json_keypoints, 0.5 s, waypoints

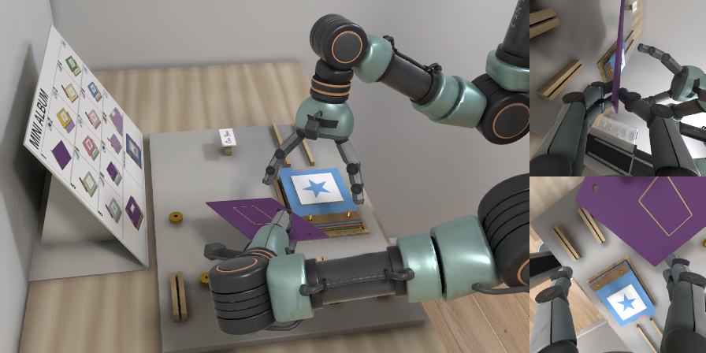R 419 -189 943, 12 18 -98, 87 -49 2, 126, tips 0 -75 146, 12 74 147, -12 74 147. L 491 -79 938, -40 -83 -40, -19 -35 92, 0, tips 0 7 144, 12 -7 146, -12 -7 146. Base. Camera 669 601 1554, -17 -79 -59, -98 19 3
{"right": {"points": [404.0, -210.2, 1059.7, 355.3, -152.7, 941.1, 482.4, -224.7, 944.1], "thumb": [0.0, -74.7, 145.7], "index": [11.5, 74.1, 146.6], "middle": [-11.5, 74.1, 146.5]}, "left": {"points": [539.3, 20.2, 985.6, 489.2, -82.3, 947.0, 493.1, -75.3, 928.6], "thumb": [0.0, 6.9, 144.4], "index": [11.5, -7.4, 145.9], "middle": [-11.5, -7.1, 145.8]}, "base": [0.0, 0.0, 0.000]}

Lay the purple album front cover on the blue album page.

{"right": {"points": [460.6, -192.8, 1078.7, 406.5, -168.1, 951.4, 549.6, -153.7, 977.3], "thumb": [0.0, -74.8, 145.9], "index": [11.5, 73.4, 147.0], "middle": [-11.5, 73.5, 146.9]}, "left": {"points": [538.7, 19.4, 984.6, 487.8, -83.0, 946.7, 491.4, -75.9, 928.3], "thumb": [0.0, -13.1, 133.4], "index": [11.5, 9.1, 137.4], "middle": [-11.5, 9.1, 137.5]}}
